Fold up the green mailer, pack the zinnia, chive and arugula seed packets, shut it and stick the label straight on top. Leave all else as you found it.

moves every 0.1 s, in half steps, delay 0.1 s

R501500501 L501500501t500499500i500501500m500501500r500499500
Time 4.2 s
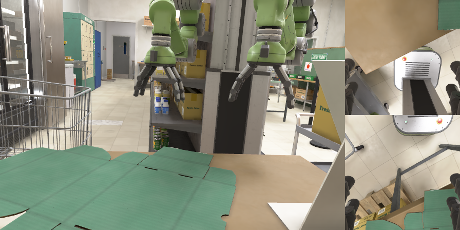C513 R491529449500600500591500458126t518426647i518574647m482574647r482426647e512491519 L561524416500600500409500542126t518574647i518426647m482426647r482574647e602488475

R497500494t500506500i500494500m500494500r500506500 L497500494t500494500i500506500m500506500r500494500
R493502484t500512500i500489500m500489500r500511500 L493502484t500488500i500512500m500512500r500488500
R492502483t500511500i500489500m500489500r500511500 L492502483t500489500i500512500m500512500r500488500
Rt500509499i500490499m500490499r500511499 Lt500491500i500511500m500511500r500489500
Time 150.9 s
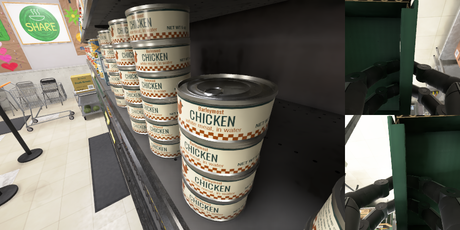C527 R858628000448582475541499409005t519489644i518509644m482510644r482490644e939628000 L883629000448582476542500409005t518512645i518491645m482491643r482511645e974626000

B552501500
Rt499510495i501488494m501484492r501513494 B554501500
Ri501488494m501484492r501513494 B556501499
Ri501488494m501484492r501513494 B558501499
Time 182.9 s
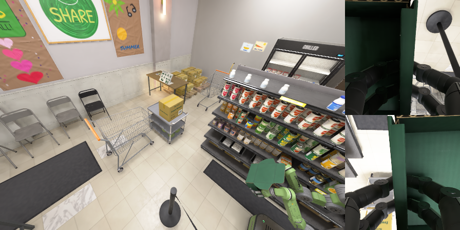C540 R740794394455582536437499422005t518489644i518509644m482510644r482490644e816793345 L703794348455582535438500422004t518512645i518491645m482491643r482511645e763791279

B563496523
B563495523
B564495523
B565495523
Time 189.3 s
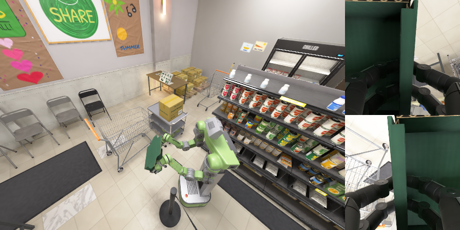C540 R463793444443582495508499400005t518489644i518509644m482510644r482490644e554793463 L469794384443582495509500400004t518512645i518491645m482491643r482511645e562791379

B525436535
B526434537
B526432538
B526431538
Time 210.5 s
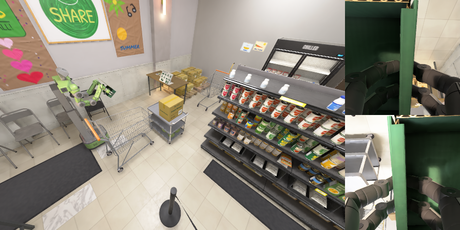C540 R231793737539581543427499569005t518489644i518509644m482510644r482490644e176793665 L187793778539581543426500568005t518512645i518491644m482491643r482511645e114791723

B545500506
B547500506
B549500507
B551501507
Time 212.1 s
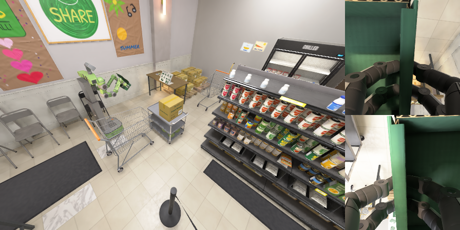C540 R282794820535582546421499562005t518489644i518509644m482510644r482490644e234793743 L235794857535582546421500561005t518512645i518491644m482491643r482511645e167791794

B559501509
B558501508
B556501508
B554501507
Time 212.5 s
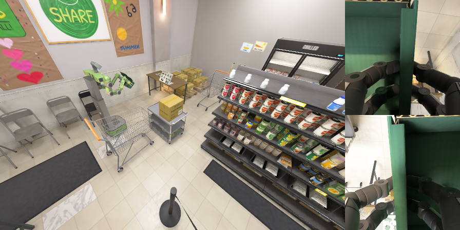C540 R294794843534582547420499560005t518489644i518509644m482510644r482490644e248793764 L246794878533582547419500559005t518512645i518491644m482491643r482511645e180791814

B552501507
B550501507
B548501507
B545500507
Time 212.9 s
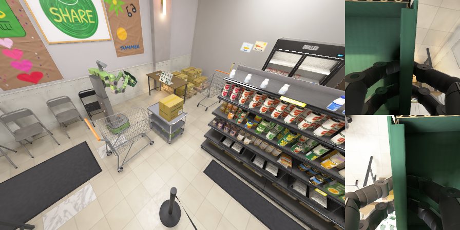C540 R305794863533582548419499558005t518489644i518509644m482510644r482490644e259793783 L256794897532582547418500557005t518512645i518491644m482491643r482511645e190791831

B542500506
B540500506
B537501505
B533501505
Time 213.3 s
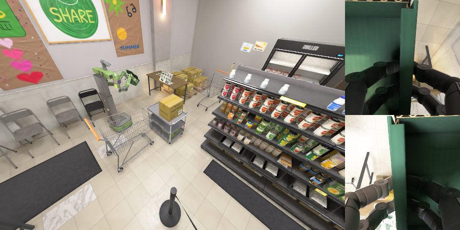C540 R312794878532582548418499557005t518489644i518509644m482510644r482490644e267793795 L262794911532582548417500556005t518512645i518491644m482491643r482511645e197791842

B529501504
B526500504
B523500503
B519500503
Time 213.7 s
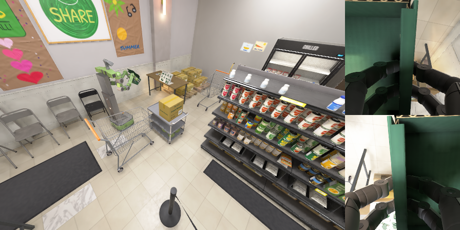C540 R318794891531582548417499556005t518489644i518509644m482510644r482490644e274793808 L268794924531582548416500555005t518512645i518491644m482491643r482511645e204791855

B515500502
B511500502
B507500501
hold
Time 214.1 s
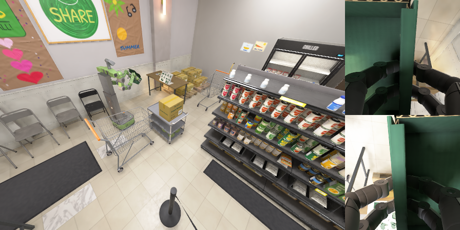C540 R320794896531582549417499555005t518489644i518509644m482510644r482490644e277793812 L270794929531582548416500554005t518512645i518491644m482491643r482511645e206791858

hold
hold
hold
hold
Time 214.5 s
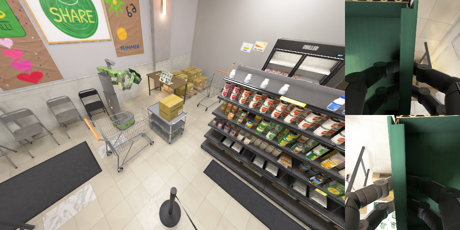C540 R320793896531582549417499555005t518489644i518509644m482510644r482490644e277793813 L270794929531582548416500554005t518512645i518491644m482491643r482511645e206791859

hold
R498496498 L498496500
R498486498e500488500 L498486498e500488500
R498472496e500474502 L498472496e500474500
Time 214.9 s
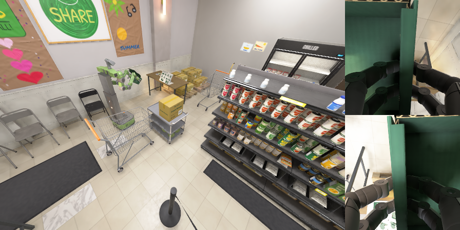C540 R320793897531582549417499555005t518489644i518509644m482510644r482490644e277792813 L270794929531582548416500554005t518512645i518491644m482491643r482511645e207790859

R498460498e502462502 L498460496e502462502
R498450498e502454504 L498450498e504456504
R500442498e502448506 L498442498e504448504
R500446498e502450504 L498446498e502448502
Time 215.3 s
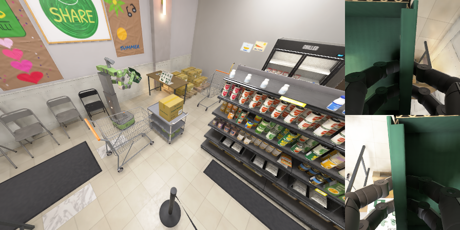C540 R320784897531582549417499555005t518489644i518509644m482510644r482490644e277783814 L270785929531582548416500554005t518512645i518491644m482491643r482511645e207781859

R498454498e500454502 L498454498e500454500
R498456498e500456500 L498456498e500456502
R498452498e500454502 L498452498e502454502
R498454498e500454500 L498454498e502454502
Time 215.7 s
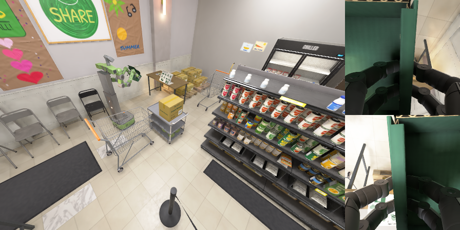C540 R320774897531582549417499555005t518489644i518509644m482510644r482490644e277773814 L270775929531582548416500554005t518512645i518491644m482491643r482511645e207771859

R498454498e500454500 L498454498e500456502
R498454498i501488495m501484492r501514494e502456502 L498454498e502454502
R500454498e502456502 L500454498e502454502
R500456498e500456500 L500456498e500456502
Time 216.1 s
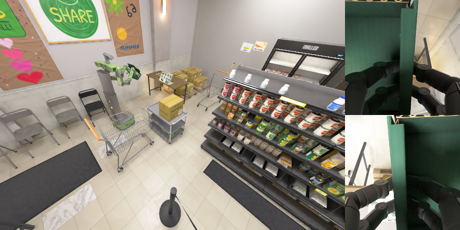C540 R320765897531582549417499555005t518489644i518509644m482510644r482490644e277764814 L270765929531582548416500554005t518512645i518491644m482491643r482511645e207762859

R498462498e500460498 L498462498e500460500
R498474498e498470498 L498472498e498470498
R498488498i501488494m501484492r501514494
hold
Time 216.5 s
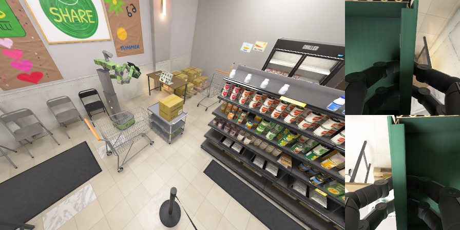C540 R320758897531582549417499555005t518489644i518509644m482510644r482490644e277758813 L270758929531582548416500554005t518512645i518491644m482491643r482511645e207756859

hold
hold
hold
R477530483494502504500 L480528485494502504500
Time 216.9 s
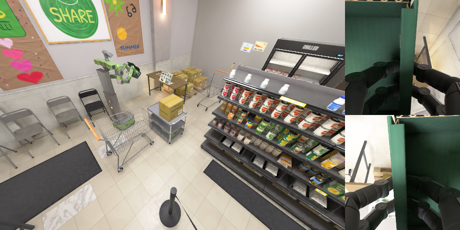C540 R321759897531582549417499555005t518489644i518509644m482510644r482490644e277758813 L271759929531582548416500554005t518512645i518491644m482491643r482511645e207756859

R457562469490504508500 L461560473490504508500
R447578462486504510500 L451576469486504508500
R447576464486504510500 L451576469486504508500
R447578466486504510500 L451578471486504510500
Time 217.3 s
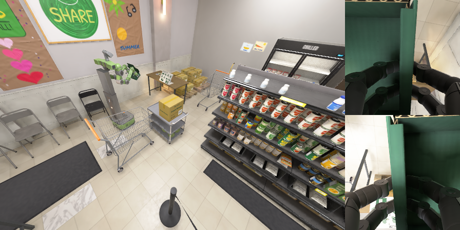C540 R312771891527587542418498557005t518489644i518509644m482510644r482490644e272763805 L263771924528587541417500556005t518512645i518491644m482491643r482511645e199761854

R449580466486504510500 L453578471486504510500
R451580465486504510500 L455578471486504510500
R451578463486504510500 L455578471486504510500
R449578464486504512500 L455578471486504510500
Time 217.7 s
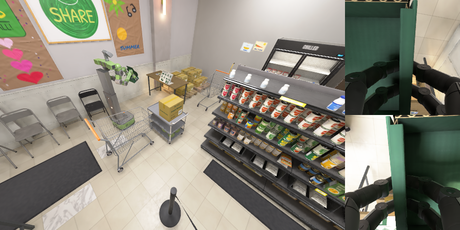C540 R302788884522592532420498560005t518489644i518509644m482510644r482490644e267767797 L253788918522592532419499559005t518512645i518491644m482491643r482511645e192766848

R449578464486504510500 L455578471486504510500
R449578464486504510500 L455578471486504510500
R449576464486504510500 L453578469486502510500
R451578463486504512500 L453578469486502510500
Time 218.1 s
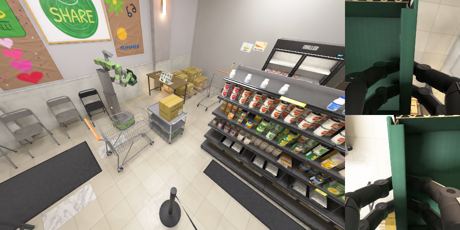C540 R291805876516596523422499562005t518489644i518509644m482510644r482489644e265770790 L244805912516596522421499561005t518512645i518491644m482491643r482511645e186770842

R451578465486504512500 L455578471486504510500
R451578465486504510500 L455578471486504510500
R449578464486504510500 L455578471486504510500
R449576464486504510500t500509496i501488494m501484492r501514493 L455578471486504508500
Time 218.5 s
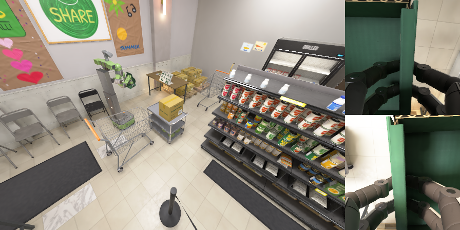C540 R281822869509599512424499564005t518489644i518509644m482510644r482490644e264772785 L234822906509599512422499563005t518512645i518491644m482491643r482511645e182773838

R449576464486504510500 L455578471488504508500
R451576465488504510500 L453578469488504510500
R455572467488504510500 L457574471488504510500
R471544477492502508500 L473546481492502506500
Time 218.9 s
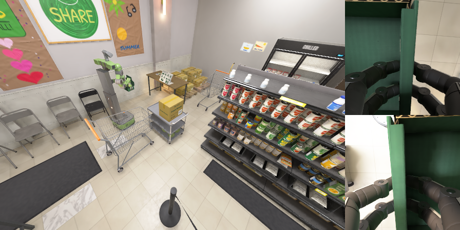C540 R271836862503600504425500567005t518489644i518509644m482510644r482490644e263773783 L226836901503600504424500565005t518512645i518491644m482491643r482511645e180775835

R488516490 L490516492m500517490
hold
R500498498
hold
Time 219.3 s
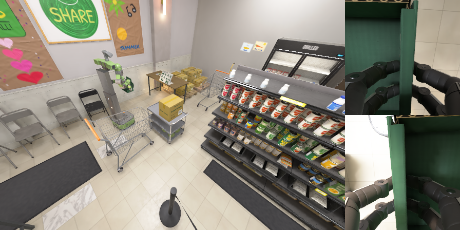C540 R267842859500600500426500567005t518489644i518509644m482510644r482490644e263774782 L222843898500600500425500566005t518512645i518491644m482491643r482511645e180776835

hold
L500496498
R500498496
hold
hold
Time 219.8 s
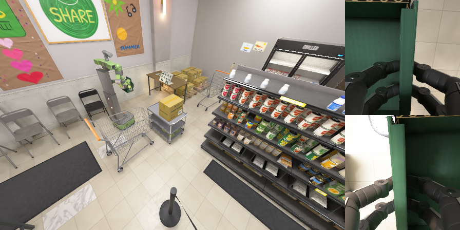C540 R267842859500600500426500567005t518489644i518509644m482510644r482490644e263774782 L223842898500600500425500566005t518512645i518491644m482491643r482511645e180776835

Ri501488494m501484492r501514494
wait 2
B503500500
B506500501
B509500501
B512500501
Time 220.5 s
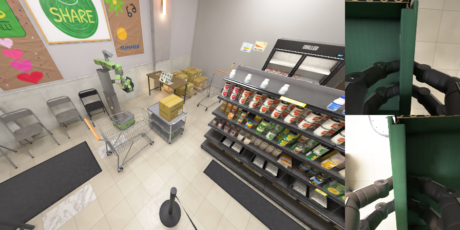C540 R268842860500600500426500567005t518489644i518509644m482510644r482490644e264774783 L223842899500600500425500566005t518512645i518491644m482491643r482511645e180776836

B516501501
R502500500 B519501502
B522501502
B525500503
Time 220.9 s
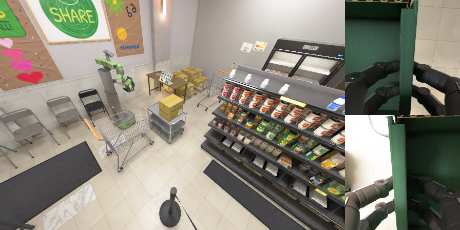C540 R272842867500600500425500567005t518489644i518509644m482510644r482490644e268774791 L227842907500600500425500566005t518512645i518491644m482491643r482511645e184776843

B528501503
B531501503
B533501503
B536501504
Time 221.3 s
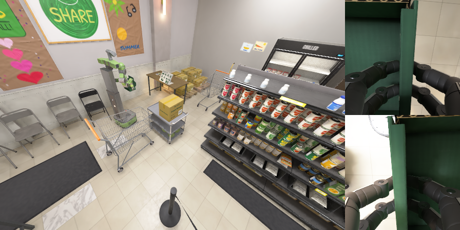C540 R278842879500600500425500566005t518489644i518509644m482510644r482490644e275774802 L232842917500600500424500565005t518512645i518491644m482491643r482511645e190776853

B539501504
B542501504
B544501504
B546501505
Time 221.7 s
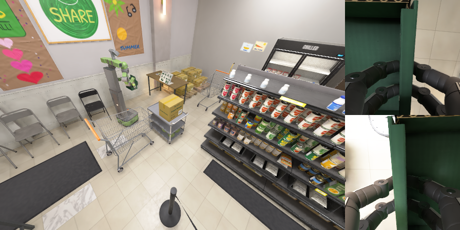C540 R284842892500600500424500565005t518489644i518509644m482510644r482490644e281774813 L239842930500600500423500564005t518512645i518491644m482491643r482511645e196776864

B549501505
B551502505
B553502505
B555502505
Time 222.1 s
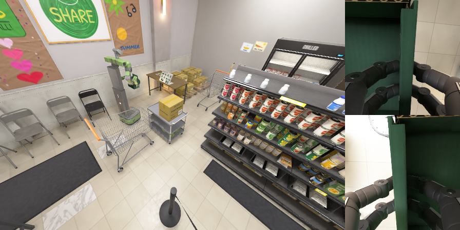C540 R294842911500600500423500564005t518489644i518509644m482510644r482490644e291774832 L247842948500600500422500563005t518512645i518491644m482491643r482511645e206776881

B557501506
B559502506
B560502506
B562502506
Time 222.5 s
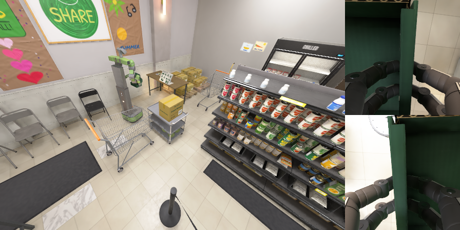C540 R304842933500600500422500563005t518489644i518509644m482510644r482490644e303774853 L257842970500600500421500562005t518512645i518491644m482491643r482511645e216776901

B563501507
Ri501488494m501484492r501514494 B564502507
Ri501488494m501484492r501514494 B565502506
Ri501488494m501484492r501514494 B566502506
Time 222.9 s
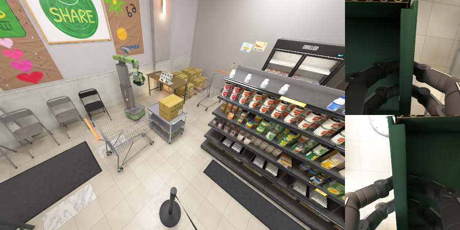C540 R316842961500600500421500561005t518489644i518509644m482510644r482490644e318774884 L269842996500600500420500560005t518512645i518491644m482491643r482511645e231776930

Ri501488494m501484492r501514494 B568502507
Ri501488494m501484492r501514494 B568502507
Ri501488494m501484492r501514494 B568502507
Ri501488494m501484492r501514494 B568502507
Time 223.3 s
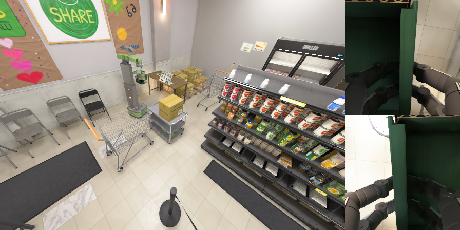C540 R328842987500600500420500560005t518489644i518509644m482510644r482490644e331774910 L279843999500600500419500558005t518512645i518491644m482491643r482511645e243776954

Ri501488494m501484492r501514494 B568502507
Ri501488494m501484492r501514494 B569502506
Ri501488494m501484492r501514494 L498498498 B568502506
Ri501488494m501484492r501514494 B568502507
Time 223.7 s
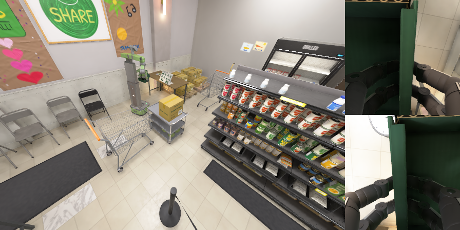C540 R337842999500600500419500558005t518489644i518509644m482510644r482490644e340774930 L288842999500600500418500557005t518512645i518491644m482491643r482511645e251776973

Ri501488494m501484492r501514494 B567502507
Ri501488494m501484492r501514494 B567502507
Ri501488494m501484492r501514494 B566502506
Ri501488494m501484492r501514494 B565502507
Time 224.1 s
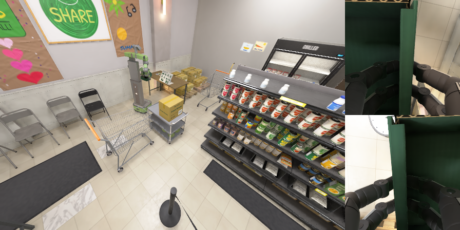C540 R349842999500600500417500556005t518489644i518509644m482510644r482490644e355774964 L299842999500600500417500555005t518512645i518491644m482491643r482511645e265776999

Ri501488494m501484492r501514494 B564502506
Ri501488494m501484492r501514494 B563502506
Ri501488494m501484492r501514494 B562502506
Ri501488494m501484492r501514494 B560502507
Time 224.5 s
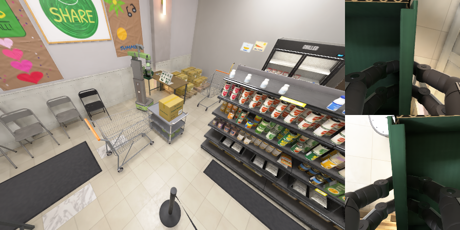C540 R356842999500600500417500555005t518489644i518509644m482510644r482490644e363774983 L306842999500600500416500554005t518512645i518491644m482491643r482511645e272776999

Ri501488494m501484492r501514494 B558502506
Ri501488494m501484492r501514494 B557502505
Ri501488494m501484492r501514494 B555502505
Ri501488494m501484492r501514494 B553501506
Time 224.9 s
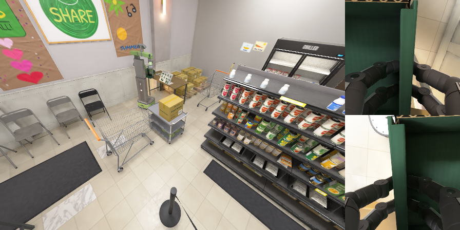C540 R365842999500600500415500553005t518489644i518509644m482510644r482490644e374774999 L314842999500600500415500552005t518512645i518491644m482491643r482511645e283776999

Ri501488494m501484492r501514494 B550501505
Ri501488494m501484492r501514494 B548501505
Ri501488494m501484492r501514494 B546502504
Ri501488494m501484492r501514494 B544501505
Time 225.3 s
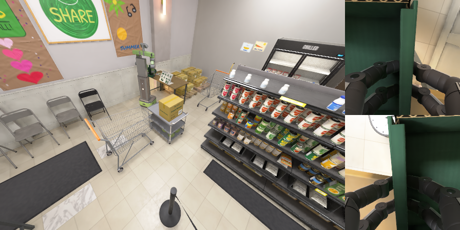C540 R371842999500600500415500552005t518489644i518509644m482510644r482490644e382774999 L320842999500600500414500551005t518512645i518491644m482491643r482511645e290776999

Ri501488494m501484492r501514494 B542501504
Ri501488494m501484492r501514494 B539501504
Ri501488494m501484492r501514494 B536501503
Ri501488494m501484492r501514494 B533501503
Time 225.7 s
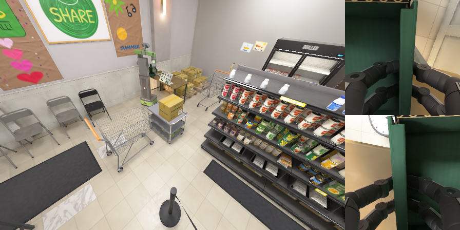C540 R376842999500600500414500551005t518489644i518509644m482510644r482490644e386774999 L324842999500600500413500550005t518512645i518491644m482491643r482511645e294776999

Ri501488494m501484492r501514494 B531501503
Ri501488494m501484492r501514494 B527501503
Ri501488494m501484492r501514494 B524501503
Ri501488494m501484492r501514494 B521500502
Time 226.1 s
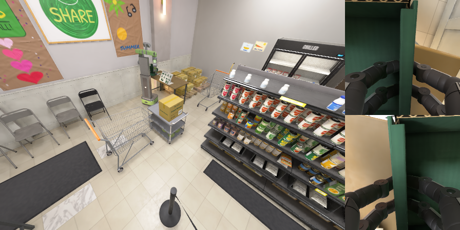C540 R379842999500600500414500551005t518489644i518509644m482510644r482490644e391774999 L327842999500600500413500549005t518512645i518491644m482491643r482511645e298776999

Ri501488494m501484492r501514494 B519500502
Ri501488494m501484492r501514494 B515500501
Ri501488494m501484492r501514494 B512501501
Ri501488494m501484492r501514494 B509500501
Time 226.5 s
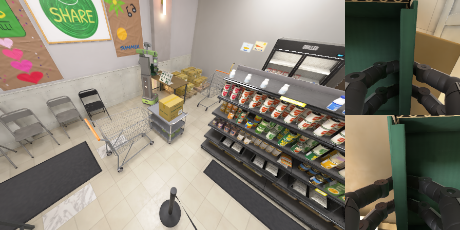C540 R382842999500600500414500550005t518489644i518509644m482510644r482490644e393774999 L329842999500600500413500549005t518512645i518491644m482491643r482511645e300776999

Ri501488494m501484492r501514494 B506500501
Ri501488494m501484492r501514494
Ri501488494m501484492r501514494
Ri501488494m501484492r501514494
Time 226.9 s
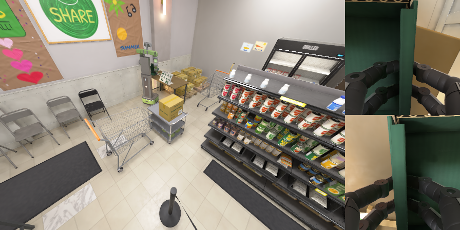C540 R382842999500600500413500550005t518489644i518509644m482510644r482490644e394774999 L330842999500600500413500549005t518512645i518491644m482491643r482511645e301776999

Ri501488494m501484492r501514494
Ri501488494m501484492r501514494
Ri501488494m501484492r501514494
Ri501488494m501484492r501514494
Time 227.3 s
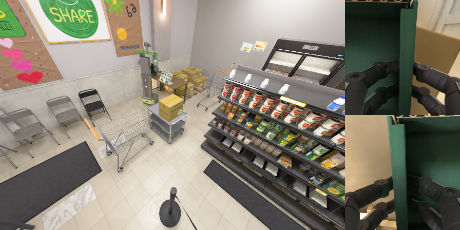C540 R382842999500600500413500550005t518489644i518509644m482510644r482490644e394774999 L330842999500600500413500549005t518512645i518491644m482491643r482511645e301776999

Ri501488494m501484492r501514494
Ri501488494m501484492r501514494
Ri501488494m501484492r501514494
Ri501488494m501484492r501514494
R494506498i501488494m501484492r501514494 L492506498
R482522501500498500500i501488494m501484492r501514494 L478520497500498500500
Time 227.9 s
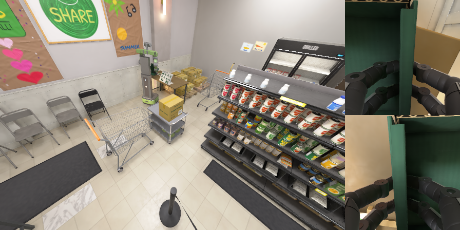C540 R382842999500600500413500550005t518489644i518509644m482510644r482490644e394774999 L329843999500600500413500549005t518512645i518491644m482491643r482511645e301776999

R474534501500496500500i501488494m501484492r501514494 L470532495500496500500
R476538501i501488494m501484492r501514494 L474538495502496500500
R484538498i501488494m501484492r501514494 L484536496
R494530500i501488494m501484492r501514494 L492530496
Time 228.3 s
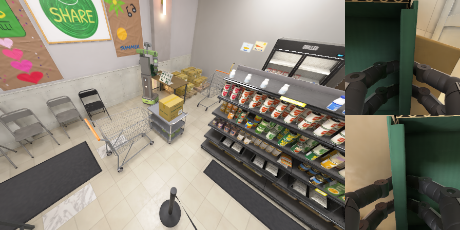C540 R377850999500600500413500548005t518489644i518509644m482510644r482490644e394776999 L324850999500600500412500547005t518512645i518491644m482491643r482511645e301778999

R500522498i501488494m501484492r501514494 L498522498500498498500
R500516498i501488494m501484492r501514494 L500516498
R500510498t500505498i501493497m501491496r501508497 L500508498500500500500t500496499i500506498m500510495r500492498
Rt500501500i500499500m500499500r500501500 L500502498t500499500i500501500m500501500r500499500
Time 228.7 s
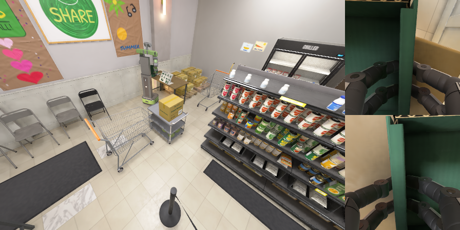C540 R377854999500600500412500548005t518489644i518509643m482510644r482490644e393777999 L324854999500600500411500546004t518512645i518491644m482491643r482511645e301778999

R500500498t500499500i500501500m500501500r500499500 Lt500501500i500499500m500499500r500501500
Rt500498500i500501500m500501500r500499500 L500502498t500502500i500498500m500499500r500502500
R500500498t500498500i500502500m500502500r500498500 Lt500502500i500498500m500498500r500502500
Rt500498500i500503500m500502500r500498500 Lt500503500i500497500m500498500r500502500
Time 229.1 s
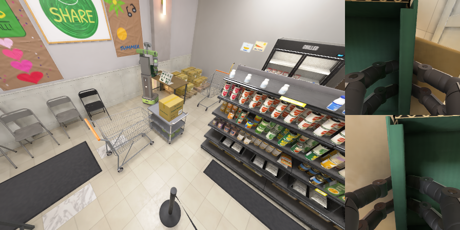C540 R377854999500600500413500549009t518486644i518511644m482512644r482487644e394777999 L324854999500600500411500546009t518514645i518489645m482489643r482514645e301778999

Rt500491501i500511501m500511501r500489501 L500498498t500509501i500489501m500489502r500509501
Rt500489502i500513502m500516502r500488502 Lt500511501i500487501m500485502r500511501
Rt500490502i500511502m500512502r500489502 Lt500509501i500488501m500488502r500510501
Ri500507501 Li500493501r500506501
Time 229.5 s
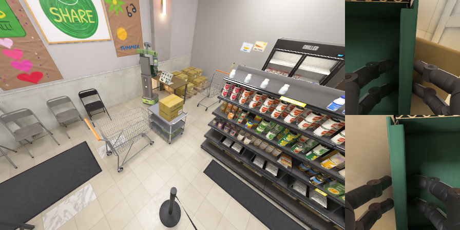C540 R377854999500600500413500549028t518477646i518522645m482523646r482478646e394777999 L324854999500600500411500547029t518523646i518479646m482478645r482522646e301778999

R500492500i500504501 L500492498t500502500m500497501r500503500
R500472498t500499500r500498500 L500470498r500502500
R502448498t500499500 L500446498t500501500i500499500
R502430498 L502428502
